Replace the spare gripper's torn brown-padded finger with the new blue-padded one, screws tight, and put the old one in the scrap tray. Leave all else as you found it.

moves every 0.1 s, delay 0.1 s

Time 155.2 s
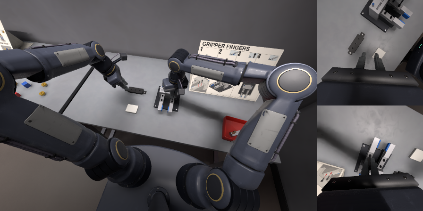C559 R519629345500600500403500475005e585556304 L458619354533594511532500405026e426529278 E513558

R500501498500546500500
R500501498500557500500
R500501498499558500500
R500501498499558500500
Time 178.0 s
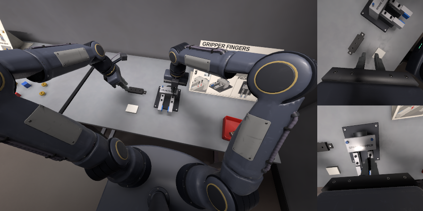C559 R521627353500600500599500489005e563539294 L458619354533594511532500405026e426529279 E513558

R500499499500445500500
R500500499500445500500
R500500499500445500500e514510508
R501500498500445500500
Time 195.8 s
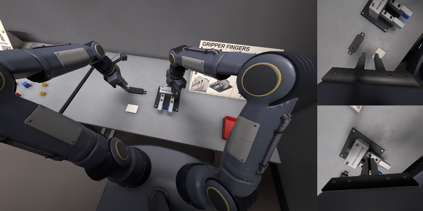C559 R521629353500600500543500410005e555537291 L458619354533594511532500405026e426529279 E513558

R501501499501528500500
R501501499500519501500
R501500499500508501500
hold
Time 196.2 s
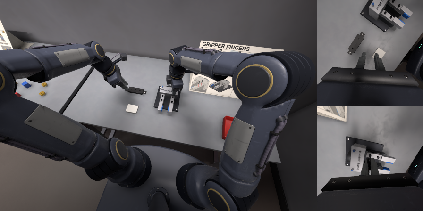C559 R521629353500600500508500400005e552537290 L458619354533594511532500405026e426529279 E513558

hold
R500501499501493500500
R500501499501485500500
R500501499501483500500
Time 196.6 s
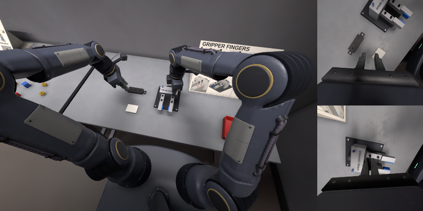C559 R521629353500600500515500401005e553537290 L458619354533594511532500405026e426529279 E513558

R500500499501487501500
R500494499500492501500
R498486496500493500500 L503498497500501499497
R493473488500485500500 L513495490500506495500
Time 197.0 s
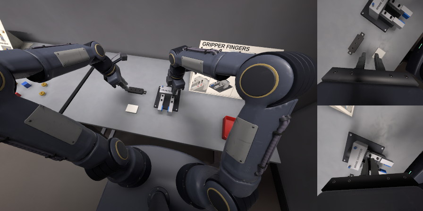C559 R521629353500600500529500404005e554537290 L458619354533594511532500405026e426529279 E513558

R487465479501475501500 L526490481501512490500
R483465473503468503500 L541485470502519484500
R481471472505465507500 L552481462502524480500
R479480474509467514500 L553480460501525479500
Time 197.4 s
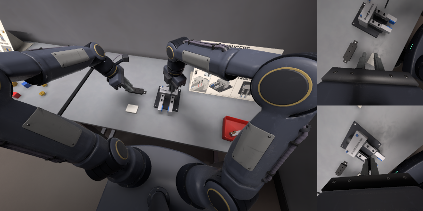C559 R515615345496600503563505423005e560531280 L471615346550587504512498401023e428528274 E513558

R479490478512472521500 L547481465501522481500
R479496480515475527500 L534486475501516486500
R480498481516477531500 L521491484500510491500
R483499483514480529500 L510496491500505495500
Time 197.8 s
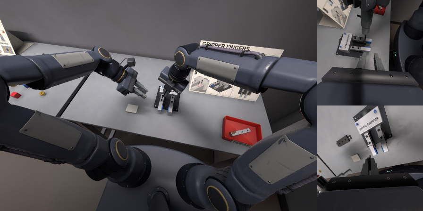C559 R507611337468594512582534454005e571529272 L487609334567574490485500401023e428528274 E513558

R486499486512483525500 L504498496500502498500
R490499490509488519500
R494499493506493512500
R497499496
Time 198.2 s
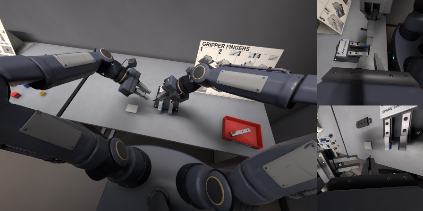C559 R500611331432572515570569483005e585532269 L490608332569571487481501402023e427528275 E513558

R499499498501499502500 L499500499
hold
hold
L506505498500501500497
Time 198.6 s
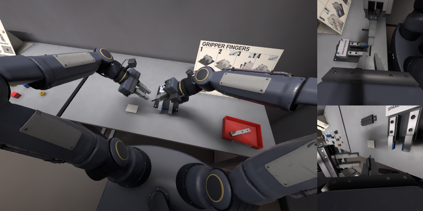C559 R500611330430570515568572486005e586533269 L489608332569571487481501402023e428528275 E513558

L511511497500501501493
L515516496
L515516495
L512512496500500500500
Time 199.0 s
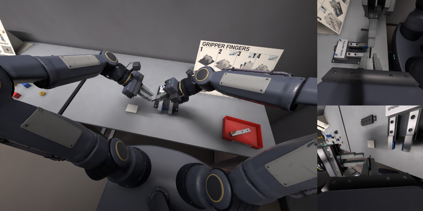C559 R500611330430570515568572486005e586533269 L493612332569571486480500402016e426529279 E513558

L508507497
L504503499
L502501499500500500485
hold
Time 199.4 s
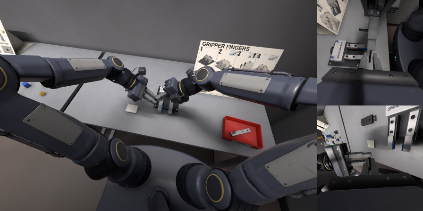C559 R500611330430570515568572486005e586533269 L497616331569571486480500402016e426530282 E513558

L500500499
hold
hold
hold
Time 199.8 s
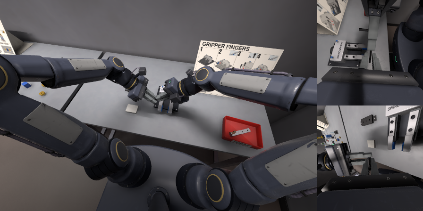C559 R500611330430570515568572486005e586533269 L497616331569571486480500402005e426530282 E513558

R500499498500500500518
hold
hold
R500500499
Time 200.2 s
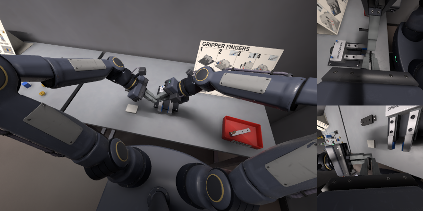C559 R500611330430570515568572486023e586533269 L497616331569571486480500402005e426530282 E513558

R501499499e503502502
R507493498
R515486496
R526480492499499498500
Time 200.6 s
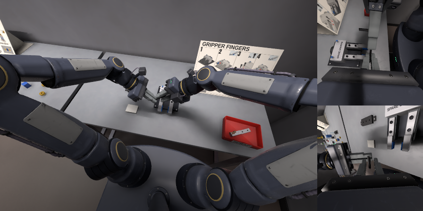C559 R502609330430570515568572485023e587533268 L497616331569571486480500402005e426530282 E513558

R535479489499499495511 L497501499501500502500
R543486486498500490500 L489506501501500505500
R548495483497500485523 L480512503502500509500
R553502481496500481500 L466520505503500515500
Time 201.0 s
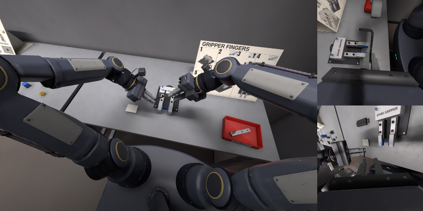C559 R517602326437577513575564484026e588529255 L494618331565575486480500402005e426530282 E513558

R556507481495500479523 L455526507504500520500
R556508480495499479500 L450529509505500523500
R558508480495499478512 L447531510506500524500
R558508479495500478500 L446531509506500525500
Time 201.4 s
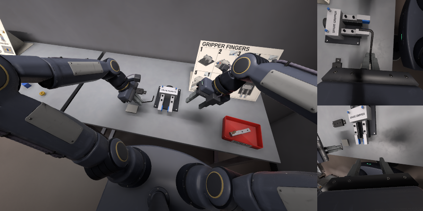C559 R544605317466594507592535482069e585528241 L472631335537592492480500402005e426530282 E513558

R556507479495500479508 L447529508505499524500
R552506481495500480500 L451528508505499522500
R545505484496500482503 L458527507504500519500
R533503488497500487500 L470525504503500514500
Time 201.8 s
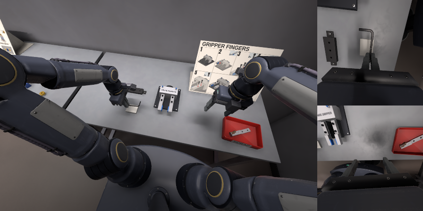C559 R565608310492600501598508480080e583527235 L452644339508600498480500402005e425532287 E513558

R520502492498500492500 L483522502502500508500
R510501495 L492519500501500504500
R504500497500500498500 L497516499
L500510499
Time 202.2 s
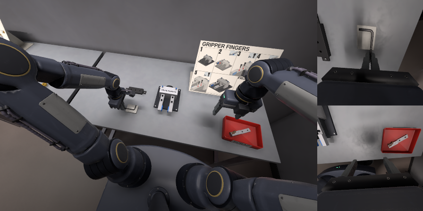C559 R570608308500600500598500480080e583527234 L447652340500600499480499402005e425534294 E513558

L500506499
hold
hold
hold
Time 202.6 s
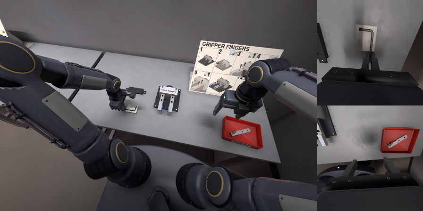C559 R570608308500600500598500480080e583527234 L447654340500600500480500402005e425535295 E513558

L500500499500500500520
hold
hold
hold
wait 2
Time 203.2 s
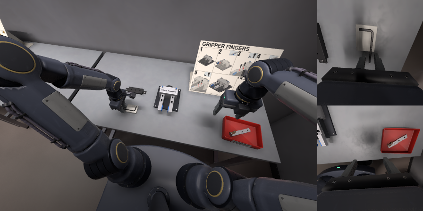C559 R570608308500600500598500480080e583527234 L447654340500600499480500402025e425535295 E513558

L500495499
L500488499
L500477499500500500507
L500465499
L500454499500500500531
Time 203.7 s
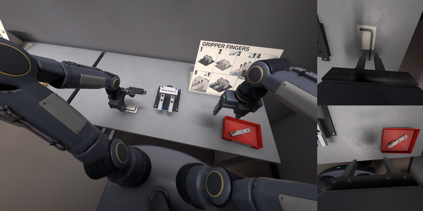C559 R570608308500600500598500480080e583527234 L447649340500600499481499402025e425533291 E513558

L500448498
L500447499500500500540
L500452499500500500534
L501461499500500500526
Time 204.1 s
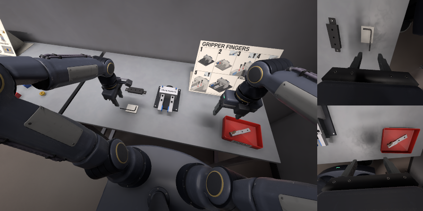C559 R570608308500600500598500480080e583527234 L447629340500600500481500402054e428528276 E513558

L500474499
L500486499
hold
hold
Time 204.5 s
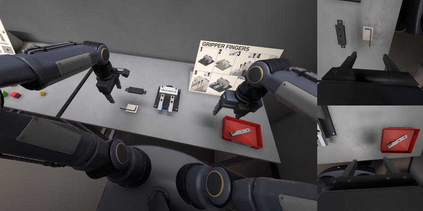C559 R570608308500600500598500480080e583527234 L447616339500600500481500402080e429527270 E513558

hold
hold
L499499500
L499500500
L499500500
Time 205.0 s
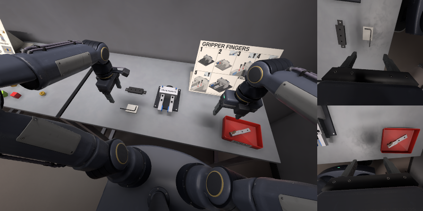C559 R570608308500600500598500480080e583527234 L447616340500600500481500402080e429527270 E513558

hold
hold
hold
hold
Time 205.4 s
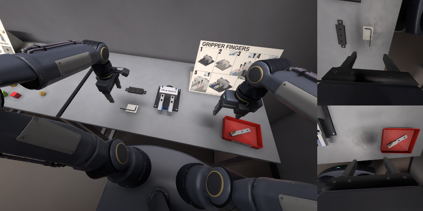C559 R570608308500600500598500480080e583527234 L447616340500600500481500402080e429527270 E513558

hold
hold
hold
hold
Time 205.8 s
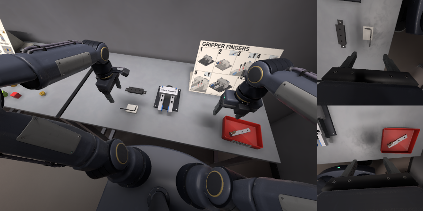C559 R570608308500600500598500480080e583527234 L447616340500600500481500402080e429527270 E513558

done
